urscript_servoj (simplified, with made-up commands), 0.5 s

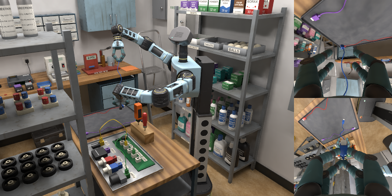R joints 124 26 -92 62 -49 98 47, 510 -81 449, 0 42 -91, -100 0 0, 10, tips 18 -11 129, 19 15 130, -19 3 132, -19 -6 132. L joints 87 49 -92 94 -53 56 31, 509 71 178, 0 -73 -68, 100 0 0, 49, tips 18 32 131, 19 -33 131, -19 -32 131, -19 31 131. Torso joints 736. Base. Camera 444 1620 884, -7 -91 -40, -100 9 -2
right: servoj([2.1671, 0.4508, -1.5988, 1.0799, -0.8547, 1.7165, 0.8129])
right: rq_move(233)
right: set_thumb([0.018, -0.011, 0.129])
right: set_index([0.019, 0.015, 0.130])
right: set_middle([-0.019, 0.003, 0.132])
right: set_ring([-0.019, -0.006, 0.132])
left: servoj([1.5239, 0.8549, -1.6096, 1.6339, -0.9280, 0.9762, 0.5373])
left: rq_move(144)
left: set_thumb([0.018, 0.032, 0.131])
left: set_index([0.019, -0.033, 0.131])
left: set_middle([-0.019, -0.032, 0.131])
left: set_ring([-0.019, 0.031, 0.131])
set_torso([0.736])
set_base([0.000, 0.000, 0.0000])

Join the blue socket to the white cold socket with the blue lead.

right: servoj([2.1674, 0.4512, -1.5985, 1.0808, -0.8540, 1.7164, 0.8138])
right: rq_move(255)
right: set_thumb([0.018, 0.019, 0.110])
right: set_index([0.019, -0.030, 0.094])
right: set_middle([-0.019, -0.042, 0.085])
right: set_ring([-0.019, 0.040, 0.087])
left: servoj([1.4998, 0.7526, -1.6336, 1.6208, -0.9793, 0.8901, 0.5995])
left: set_thumb([0.018, 0.033, 0.131])
left: set_ring([-0.019, 0.032, 0.131])
